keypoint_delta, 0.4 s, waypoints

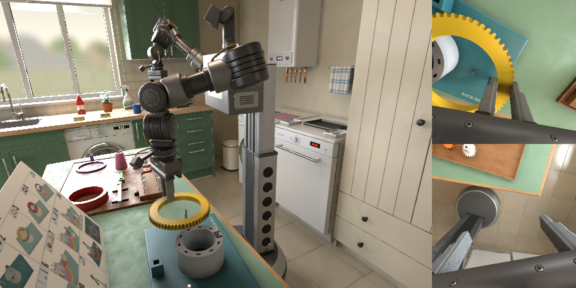R -313 136 1373, 0 100 0, -76 0 65, 110. L -153 358 639, 0 100 0, -57 0 82, 20. Base. Camera 482, -1 31 95, 100 4 0

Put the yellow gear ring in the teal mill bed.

R500501502499499500499499500 L498500502512499482489499515 B500500527
